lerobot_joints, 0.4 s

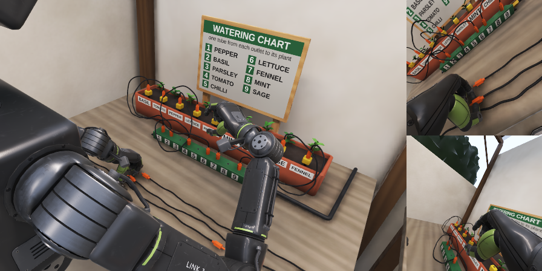R joints 31 33 -12 103 100 -57 -34, 507 -107 253, 21 74 -64, 41 53 74, 22, tips 15 21 124, 15 73 126, 7 43 75, -10 40 66, -21 39 60. L joints 43 39 -80 128 13 -90 81, 374 96 4, 0 0 -100, -100 2 0, 3, tips 18 -30 107, 19 -53 109, 7 -44 66, -10 -42 59, -22 -40 54. Torso joints 413. Base. Camera -79 -469 664, 70 45 -56, 58 -81 8
{"right_j1.pos": 30.7, "right_j2.pos": 32.7, "right_j3.pos": -12.0, "right_j4.pos": 102.8, "right_j5.pos": 100.2, "right_j6.pos": -56.8, "right_j7.pos": -33.9, "right_grip.pos": 23, "right_thumb_x.pos": 14.8, "right_thumb_y.pos": 21.2, "right_thumb_z.pos": 124.0, "right_index_x.pos": 15.2, "right_index_y.pos": 73.0, "right_index_z.pos": 125.7, "right_middle_x.pos": 6.5, "right_middle_y.pos": 43.3, "right_middle_z.pos": 74.7, "right_ring_x.pos": -9.9, "right_ring_y.pos": 40.4, "right_ring_z.pos": 66.0, "right_little_x.pos": -21.5, "right_little_y.pos": 39.2, "right_little_z.pos": 59.6, "left_j1.pos": 43.5, "left_j2.pos": 38.9, "left_j3.pos": -79.5, "left_j4.pos": 128.0, "left_j5.pos": 13.2, "left_j6.pos": -89.8, "left_j7.pos": 81.2, "left_grip.pos": 3, "left_thumb_x.pos": 18.0, "left_thumb_y.pos": -30.1, "left_thumb_z.pos": 106.8, "left_index_x.pos": 18.8, "left_index_y.pos": -53.0, "left_index_z.pos": 109.0, "left_middle_x.pos": 6.6, "left_middle_y.pos": -43.7, "left_middle_z.pos": 66.0, "left_ring_x.pos": -9.6, "left_ring_y.pos": -42.0, "left_ring_z.pos": 58.9, "left_little_x.pos": -21.5, "left_little_y.pos": -40.2, "left_little_z.pos": 53.6, "t1.pos": 412.9, "forward.pos": 0.0, "left.pos": 0.0, "turn_left.pos": 0.0}

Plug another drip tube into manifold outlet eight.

{"right_j1.pos": 30.6, "right_j2.pos": 32.8, "right_j3.pos": -11.9, "right_j4.pos": 102.9, "right_j5.pos": 100.2, "right_j6.pos": -56.8, "right_j7.pos": -33.9, "right_grip.pos": 23, "right_thumb_x.pos": 14.6, "right_thumb_y.pos": 21.0, "right_thumb_z.pos": 124.0, "right_index_x.pos": 14.8, "right_index_y.pos": 72.3, "right_index_z.pos": 124.8, "right_middle_x.pos": 6.5, "right_middle_y.pos": 43.3, "right_middle_z.pos": 74.8, "right_ring_x.pos": -9.9, "right_ring_y.pos": 40.6, "right_ring_z.pos": 65.8, "right_little_x.pos": -21.8, "right_little_y.pos": 39.1, "right_little_z.pos": 59.0, "left_j1.pos": 50.5, "left_j2.pos": 43.8, "left_j3.pos": -72.3, "left_j4.pos": 130.4, "left_j5.pos": 32.5, "left_j6.pos": -80.2, "left_j7.pos": 72.4, "left_grip.pos": 0, "left_thumb_x.pos": 18.2, "left_thumb_y.pos": -35.9, "left_thumb_z.pos": 103.8, "left_index_x.pos": 20.8, "left_index_y.pos": -42.9, "left_index_z.pos": 103.2, "left_middle_x.pos": 6.6, "left_middle_y.pos": -44.7, "left_middle_z.pos": 66.2, "left_ring_x.pos": -10.2, "left_ring_y.pos": -42.0, "left_ring_z.pos": 57.9, "left_little_x.pos": -21.5, "left_little_y.pos": -41.2, "left_little_z.pos": 52.6, "t1.pos": 413.3, "forward.pos": -0.1, "left.pos": 0.0, "turn_left.pos": 0.0}
